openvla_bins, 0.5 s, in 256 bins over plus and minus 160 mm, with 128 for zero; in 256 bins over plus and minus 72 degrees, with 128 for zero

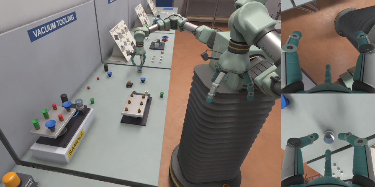R -8 -229 1421, 0 82 57, -32 -54 78, 60, tips 0 -38 146, 33 19 146, -33 19 146. L 292 -8 632, 0 82 58, -10 -57 81, 142, tips 0 82 147, 71 -41 147, -71 -41 147. Base. Camera 700, 1 -82 -57

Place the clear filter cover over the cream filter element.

128 131 130 128 128 128 107 128 128 128 128 128 128 128 128 128 128 128 128 128 128 128 255 128 128 128 128 128 128 128 128 128 128 128 128
